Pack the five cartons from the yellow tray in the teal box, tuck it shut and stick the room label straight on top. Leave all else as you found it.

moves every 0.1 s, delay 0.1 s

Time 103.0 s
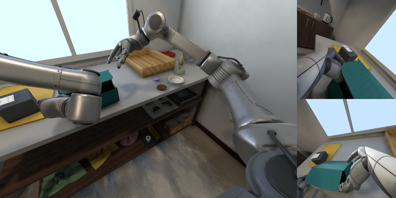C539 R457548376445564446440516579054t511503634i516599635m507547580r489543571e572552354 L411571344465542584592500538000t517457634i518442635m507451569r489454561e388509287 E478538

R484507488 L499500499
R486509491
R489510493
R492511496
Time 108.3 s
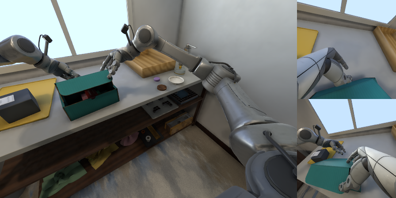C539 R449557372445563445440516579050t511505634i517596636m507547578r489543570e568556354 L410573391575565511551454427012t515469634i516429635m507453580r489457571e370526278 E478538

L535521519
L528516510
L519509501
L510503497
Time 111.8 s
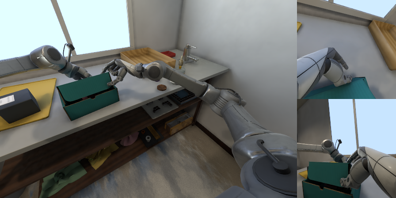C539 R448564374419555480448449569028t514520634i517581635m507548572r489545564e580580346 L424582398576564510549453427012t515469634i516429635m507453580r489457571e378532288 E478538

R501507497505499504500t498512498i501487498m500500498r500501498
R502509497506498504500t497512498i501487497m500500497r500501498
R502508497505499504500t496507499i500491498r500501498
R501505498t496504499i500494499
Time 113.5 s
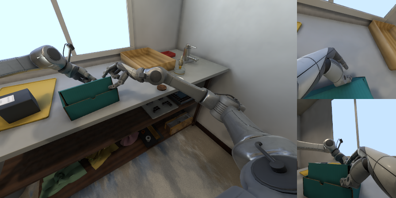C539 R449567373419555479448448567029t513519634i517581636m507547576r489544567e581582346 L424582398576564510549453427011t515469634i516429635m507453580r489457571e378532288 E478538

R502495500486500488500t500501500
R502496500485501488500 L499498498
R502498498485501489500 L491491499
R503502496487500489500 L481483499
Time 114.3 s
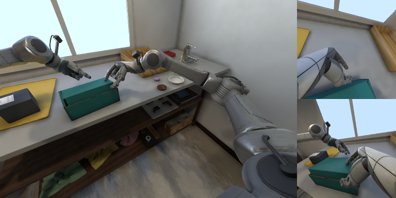C539 R452570371436564458439491579030t513519634i517584636m507547576r489544567e580568350 L412570393576564511550454427012t515470634i516429635m507453580r489457571e371526279 E478538

R502512497 L474471466508501504500
R501508498i499498500 L476475463512501507500
R502496499 L478478461514501508500e475485450
R504484501500500499500 L480478460515501508500
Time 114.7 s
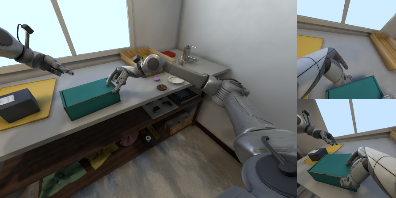C539 R453574370436564457439493579029t513519634i516581635m507547576r489544567e581570349 L401559379571568520552469421012t515469634i516429635m507453580r489457571e359518259 E478538

R504475510499500498500i500501500m500500501r500500501 L482480461515501508500
R502472521499500497500i501502500m500500502r500499502 L483480463515501508500
R501475529499500497500r500499503 L485484470512501506500
R500478531498500497500m500500503 L489489478508501504500
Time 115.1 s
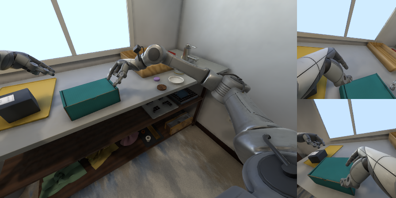C538 R454564377438565456439496579029t513519634i516581635m507547577r489544569e576563352 L393551364563569535554494416012t515469634i516429635m507453580r489457571e352515238 E478538

R500483526498500497500r500500502 L495495488504500503500
R500487518 L500498495501500501500
R501493509500501499500m500500501 L502499499
hold
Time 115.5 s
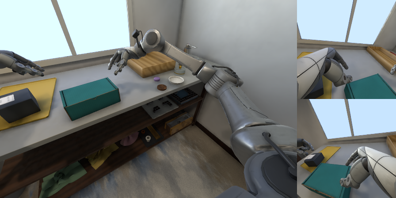C539 R454558386441566454438500579029t513519634i517582635m507547580r489543571e571560354 L390549359560569539554500416012t515469634i516429635m507453580r489457571e352515234 E478538

hold
R501499499501500500500
hold
hold
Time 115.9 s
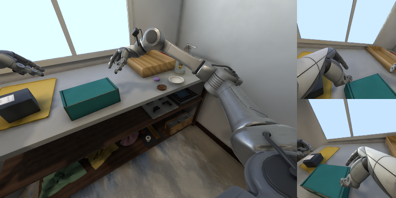C539 R454558387441567455439500579029t513519634i517582635m507547580r489543571e571559354 L390549360561569539554500416012t515469634i516429635m507453580r489457571e352515234 E478538

hold
hold
R501499499
R502499500
L501499500
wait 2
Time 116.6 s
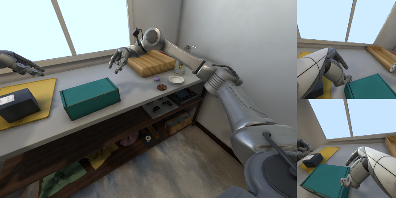C539 R455558387441567455439500579029t513519634i517582635m507547580r489543571e571559354 L390549360561569539554500416012t515469634i516429635m507453580r489457571e352515234 E478538

hold
Rt501504500i500498500 L492501493499498496500t500499500i500502500
Rt501507500i499494500 L481504486498495492500t501494499i501506499m500500498r500500498
Rt501505500i500491500 L471506480498492489500t500499500i500502500m499500500r500499500
Rt501504500i500496500 L467508477497490487500r500500501e494509475
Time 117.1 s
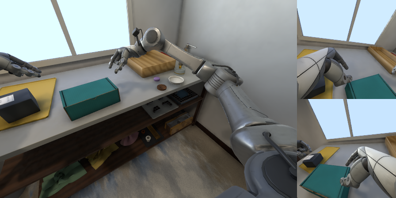C539 R455558387441567455439500579023t514523634i516578635m507547580r489543571e571559354 L385550356564565540558494419008t516467634i517433635m507453579r489457571e350518227 E478538

Rt501504500i500496500 L465509476496490486500r500500501e495508475
R501499499 L464509476496490485500t500501500i500499500
Rt500500499i500499500 L464509475497490485500
Rt500505499i500495499m500500499r500500499 L464509475497490486500
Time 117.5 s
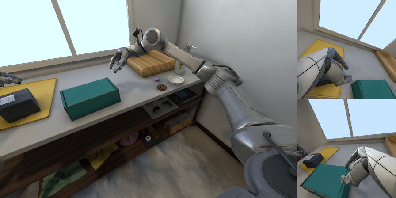C539 R455558387441567455439500579016t515528634i516573635m507547580r489543571e571559354 L370554347570553548566476429010t515468634i517432635m506453580r489457572e348522215 E478538

Rt500501500i500499500m499500500r500500501 L465509475496490486500
Ri500498500r500500501 L465509476496489485500
Rt500505499i501494499m500500498r500500499 L465509476496489485500
Rt500499500i500501500m500500501r500500499 L466509477496490486500
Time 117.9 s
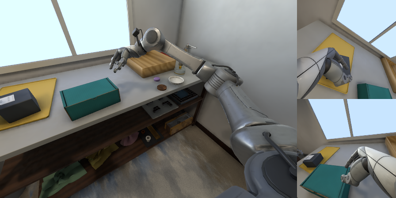C539 R455558387441567455439500579014t515529634i517572635m506547580r489543572e571559354 L354558337572540556569458442010t516468634i517432635m506453580r489457571e348525205 E478538

Rt500504499i500496499m501500500 L469508478497490486500
Rt499498501i499504501m500500502r500500501 L472508481497490486500
L476508483496490486500
L480509486496490486500
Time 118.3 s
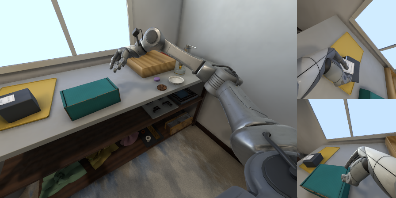C538 R455558387441567455439500579010t515532633i517569635m507547580r489543571e571559354 L342561329571530564567443453010t515468634i517432635m506453580r489457571e348526200 E478538

L484509489496489486500
L488508492496489486500
L493508495496490486500
L496508497497490485500
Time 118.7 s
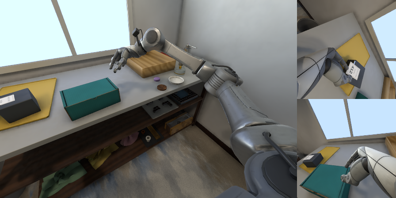C538 R455558388441567455439500579014t515529634i516572635m507547580r489543571e571559354 L333565324564518575558425468010t516468634i517432635m506453580r489457571e349527197 E478538

L499509500497490486500e500498503
L501508502496489486500e499499506
L504507503496489486500e499500505
L504508502496490486500
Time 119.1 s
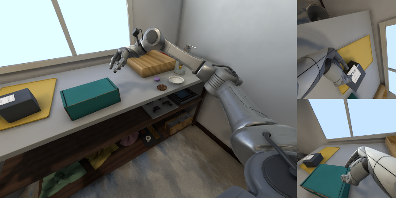C538 R455558387441567455439500579014t515529634i516572635m507547580r489543571e571559354 L332569325555509583544412481010t516468634i517432635m506453580r489457571e349527197 E478538

L504507503497490486500
L504508503496490485500
L504508503496490485500
L504507503496490486500
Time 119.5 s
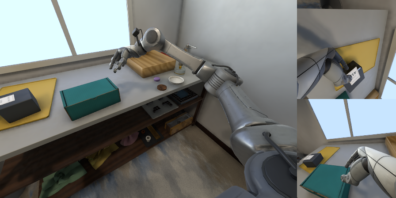C538 R455558387441567455439500579014t515529634i516572635m507547580r489543571e571559354 L333572327543503590525404491010t515468634i517432635m506453580r489457571e348527198 E478538

L504507503496489486500
L504507503497490487500
L503505503498492489500
L502504502498494492500
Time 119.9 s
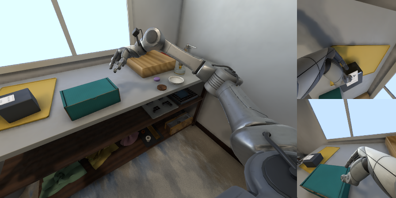C538 R455558387441567455439500579014t515529634i516572635m507547580r489543571e571559354 L334576329529500596506400498010t516468634i517432635m506453580r489457571e348527199 E478538

L502502500498497495500
hold
hold
L501498500
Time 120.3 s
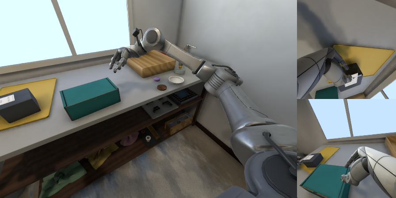C538 R455558387441567455439500579014t515529634i516572635m507547580r489543571e571559354 L334577329525500597500400500010t515468634i517432635m506453580r489457571e348527200 E478538

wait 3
L502498500
hold
hold
L501498499
hold
L502498502
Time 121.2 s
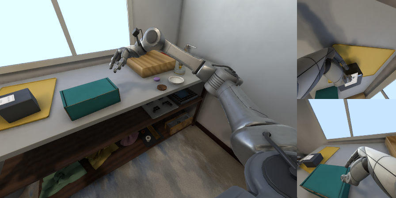C538 R455558387441567455439500579014t515529634i516572635m507547580r489543571e571559354 L334576329525500597500400500010t516468634i517432635m506453580r489457571e348527200 E478538

L505499507
L508499511
L508499512
L507498511
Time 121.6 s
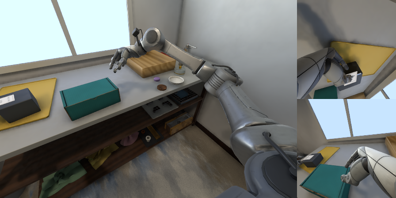C539 R455558387441567455439500579014t515529634i516572635m507547580r489543571e571559354 L336577333525500597500400500010t515468634i517432635m506453580r489457571e347528203 E478538

L508499510
L506499507500499500500
hold
L502498500
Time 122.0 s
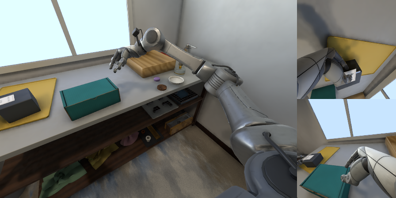C539 R455558387441567455439500579014t515529634i516572635m507547580r489543571e571559354 L338577337524500597500400500010t516468634i517432635m506453580r489457571e347528206 E478538

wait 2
Lt501497500i500503500
Lt501496500i500504500
Li500505500
Lt500497500i500505500
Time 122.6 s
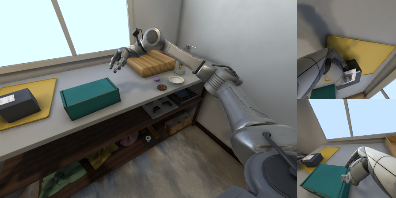C538 R455558387441567455439500579014t515529634i516572635m507547580r489543571e571559354 L338576337524500597500400500005t516465634i517435635m506453580r489457571e347528206 E478538

Lt500497500i500505500
Lt501497500i501505500
Lt501497500i501505500
Lt501497500i501505500
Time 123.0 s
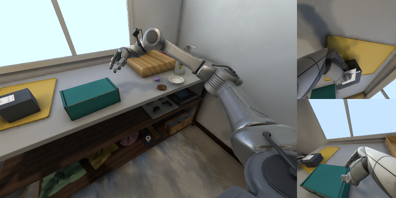C538 R455558387441567455439500579014t515529634i516572635m507547580r489543571e571559354 L338576337524500597500400500000t517462634i518440636m506453580r489457571e347528206 E478538

Lt500497501i500504500
Lt500497501
L500495498t501496500
L497487496500501501500t500498499i500503499
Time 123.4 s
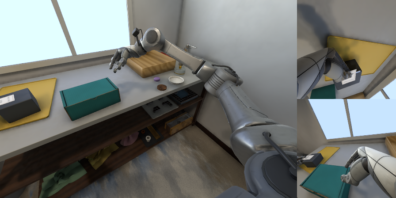C539 R455558387441567455439500579014t515529634i516572635m507547580r489543571e571559354 L338576336525500597500400500000t517459635i518443636m506453580r489457571e347528205 E478538

L494478493t500494498i501507498m501500499r500500499
L490471490501501500500t501491497i502513496m501500496r500500497
L498470492500501501500t501489496i502509497
L515473499497502503500t501489496m500500497r500500497
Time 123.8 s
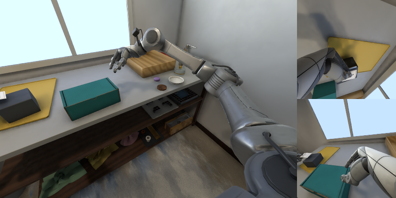C538 R455558387441567455439500579014t515529634i516572635m507547580r489543571e571559354 L335566334526500597501400500000t517458634i518445635m507453577r489457569e348525202 E478538

L532479507496502505500t501490497m500500497r500500497
L544488513495502506500t501490497i501509497m500500497r500500497e502486516
L549495516495502506500t501490497m500500497r500500497e502485521
L552497517494503506500t501490497m500500497r500499497e503483526
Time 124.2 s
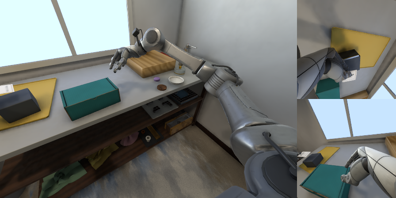C538 R455558387441567455439500579014t515529634i516572635m507547580r489543571e571559354 L352561338528509596509401507000t517457634i518445635m507453574r489457565e349519206 E478538

L552497516494503507500
L552496517494503507500m500500497r500499497
L551497517494502506500
L551497517494502506500m500500497r500499498
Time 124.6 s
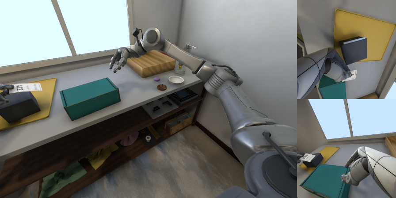C539 R455558387441567455439500579014t515529634i516572635m507547580r489543571e571559354 L373560346530520593519403514000t517457634i518445635m507452570r489455562e352511219 E478538

R499500497499500498500 L551497517494503507500e515474542
R495501492497500495500 L552497517494503507500e520472544
R490502487494500492500 L552497516494502506500m500499499r500499499e523473545
R485504484492500490500 L551497516494502506500e526476545
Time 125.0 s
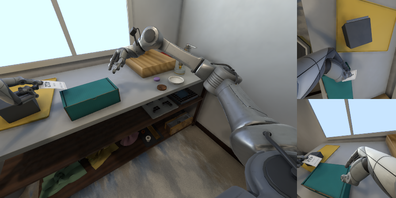C539 R452559384446568451439508579014t515529634i516572635m507547580r489543571e568556355 L395560353531530590529407522000t517457634i518445635m507452568r489454561e359499236 E478538

R482505481491500488500 L550497516494502506500e529478546
R482505480491500487500 L550498517494502506500e532480545
R485503482492500488500 L546497515495502506500
R489502486494500491500 L537498511497502505500
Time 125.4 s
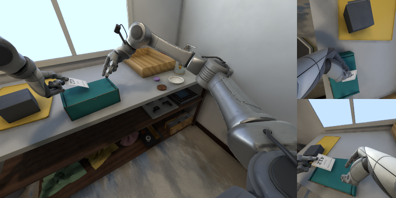C539 R446561376458570442443529577014t515529634i516572635m507547580r489543571e558549357 L416560360530541586538412529000t517457634i518445635m507451568r489454560e373490254 E478538

R493501491496500495500 L523498506498502503500
R497500496499500498500 L509499501
L502499499500500500500
hold
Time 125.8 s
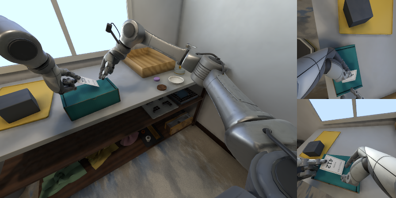C539 R444562374461570440444534576014t515529634i516572635m507547580r489543571e555548357 L422560362531543585540414530000t517457634i518445635m507451568r489454560e377488258 E478538

hold
L500500499499499499500
L501501499497498498500
L502502499495497497500
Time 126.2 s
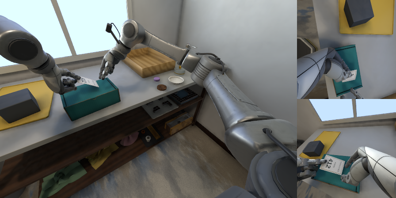C539 R444562374461570440444534576014t515529634i516572635m507547580r489543571e555548357 L422560362530545584539414532000t517457634i518445635m507451568r489454560e377489259 E478538

L502503499495496496500
L502503499496496496500
R500499498 L502502499497497497500
hold
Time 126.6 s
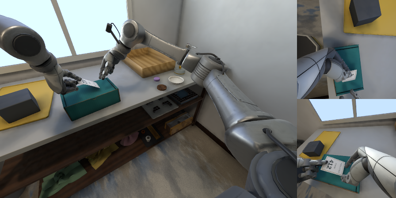C539 R444562374461570440444534576014t515529634i516572635m507547580r489543571e555548357 L423562362528549583532414540000t517457634i518445635m507451568r489454560e377490261 E478538

hold
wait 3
L499500498
hold
hold
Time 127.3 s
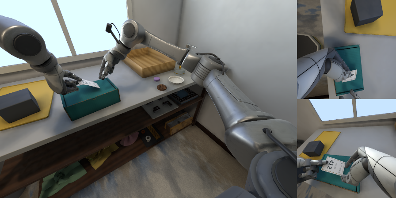C539 R444562374461570440444534576014t515529634i516572635m507547580r489543571e555548357 L422562361528549583532414540000t517457634i518445635m507451568r489454560e377490261 E478538

hold
R498501498 L501504499498500503500
R496503496 L501510500496500506500
R495504496 L501511500494500509500
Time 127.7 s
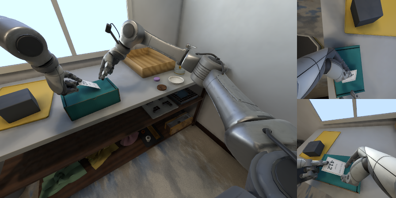C539 R443563374461570440444534576014t515529634i516572635m507547580r489543571e554548357 L422564362526552581535417542000t517457634i518445635m507451568r489454560e379490263 E478538

R495504496500499500500 L500509499492499511500
R495504495 L500507499491499513500
R495504495 L501505499491500513500e526493520
R495504496 L501503500491500512500t503490497i501508497e527494519
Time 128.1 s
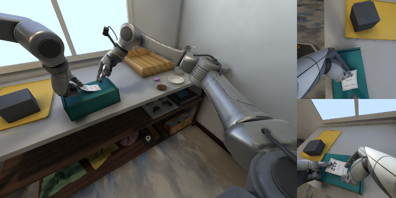C539 R440565372462570439443534575014t515529634i516572635m507547580r489543571e553549357 L422569361515566574549430552000t517457634i518445635m507451568r489454560e388487270 E478538

R495503495 L502502500491500512500t503490497
R495503495500499500500 L502501500493500510500t503490496
R496503496 L502500500495500507500t503489497
Lt503489497
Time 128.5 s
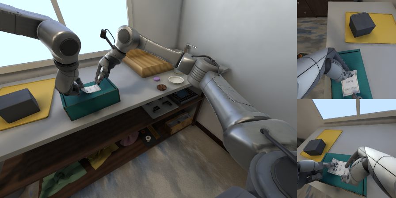C539 R438567371462570439443534574014t515529634i516572635m507547580r489543571e551550357 L422570361506575566558444559000t517458634i518446635m507451568r489454560e397485276 E478538

R499500498 Lt504489497i501506498
Lt504489496
Lt504489496
R500500499 Lt504489496
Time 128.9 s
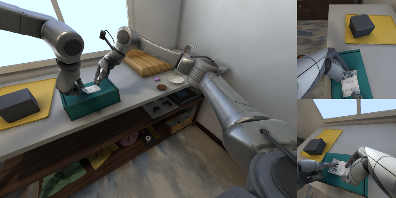C539 R438567371462570439443534575014t515529634i516572635m507547580r489543571e551551357 L422570361505575566558444559000t517458634i518446635m507451568r489454560e397485276 E478538

R499506496 Lt504489496
R498512494 Lt504489497
R499514495 Lt504489497
R500512497 Lt504489496
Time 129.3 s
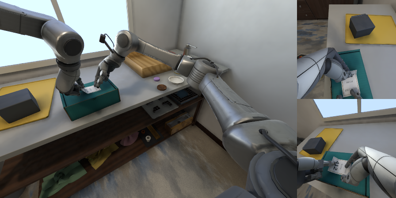C539 R438571369462570439443534575013t515529634i517571635m507547580r489543571e551553357 L422570361505575566558444559000t517458635i518446635m507451568r489454560e397485276 E478538

R501508498 Lt504489496
R500505498 Lt504489496
R500499498 Lt504489497
R500493498i498505501 Lt504489497
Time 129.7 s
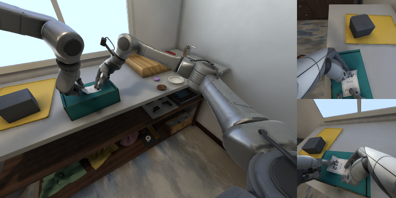C539 R437572369462570439443534575012t515529634i517569635m507547580r489543571e552553357 L422570361505575566558444559000t517458634i518446635m507451568r489454560e397485276 E478538

R499490498i498505501 Lt504489496
R497489496i499502500 Lt504489496
R490493491i500499500 Lt504489496
R484497487i500499500 Lt504489497
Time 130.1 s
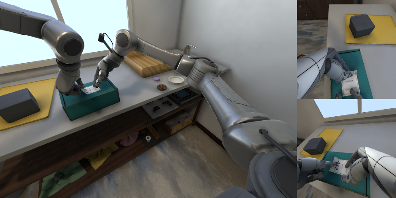C539 R436568368462570439443534575014t515529634i516573635m507547581r489543571e550551357 L422570361505575566558444559000t517458634i518446635m507451568r489454560e397485276 E478538

R486503489 Lt504489497
R493507494 Lt504489497
R498510497 Lt504489496
R500511498 Lt504489496
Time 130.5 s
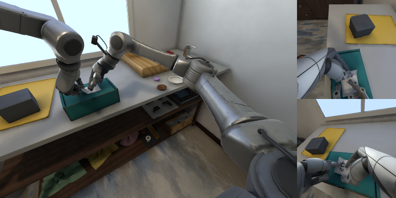C539 R432571365462570439443534575013t515529634i517571635m507547581r489543571e547552357 L422570361505575566558444559000t517457635i518446635m507451568r489454560e397485276 E478538

R500508498 Lt504489496
Lt504489496
R500505498i498505501 Lt504489496
Ri498506501 Lt504489496
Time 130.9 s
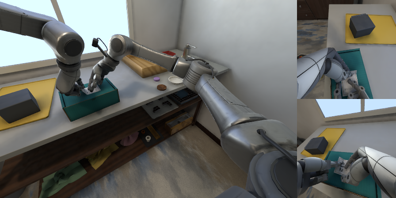C539 R432572365461570439443533575012t515529634i517568635m507547580r489543571e547553357 L422570361505575566558444559000t517457634i518445635m507451568r489454560e397485276 E478538

Ri498507501 Lt504489496
Ri497508502 Lt504489496
Ri497509502 Lt503492497i501506498
R501505498i497510502 Lt501497499i500502499
